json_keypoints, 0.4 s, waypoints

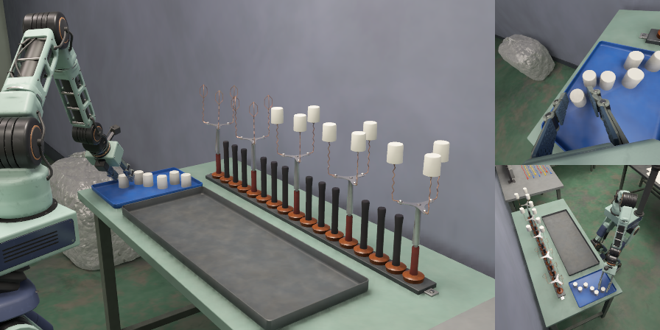R 572 405 47, 61 34 -71, 49 -87 0, 46. Base. Camera -505 -1156 696, 70 64 -32, 67 -74 -2
{"arm": {"points": [498.4, 363.5, 132.5, 555.6, 433.3, 46.8, 587.7, 376.0, 46.8]}, "base": [0.0, 0.0, 0.000]}

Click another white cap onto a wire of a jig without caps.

{"arm": {"points": [497.9, 364.1, 129.7, 565.4, 416.0, 44.2, 577.8, 393.5, 44.1]}, "base": [0.0, 0.1, 0.000]}
